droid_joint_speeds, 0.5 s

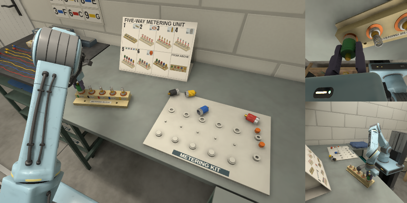R joints -7 46 41 86 -53 70 -152, 551 301 75, 2 1 -100, 16 -99 0, 29. Torso joints 446. Base. Camera 118 -313 599, 63 33 -70, 42 -91 -5

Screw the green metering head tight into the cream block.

[-0.18, -0.10, -0.28, 0.04, 0.29, -0.12, 1.43, 0.73, 0.000, 0.000, 0.000, 0.000]
